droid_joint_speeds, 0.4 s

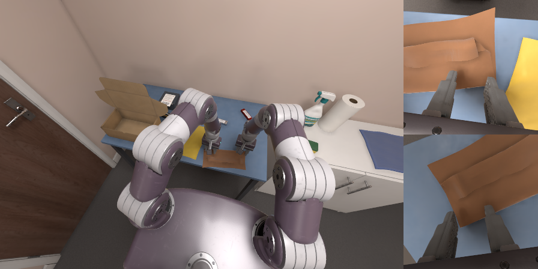R joints -12 46 31 78 0 26 19, 476 -104 853, -1 0 -100, 13 99 0, 40. L joints -17 41 37 81 1 21 9, 444 71 853, 0 -1 -100, 12 99 -1, 40. Torso joints 772. Base. Camera 13 17 1637, 55 14 -82, 24 -97 0

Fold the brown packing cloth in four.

[0.06, 0.11, -0.12, -0.18, 0.01, 0.18, 0.10, 0.57, 0.08, 0.00, -0.05, -0.04, -0.02, 0.09, -0.25, 0.57, 0.000, 0.000, 0.000, 0.000]
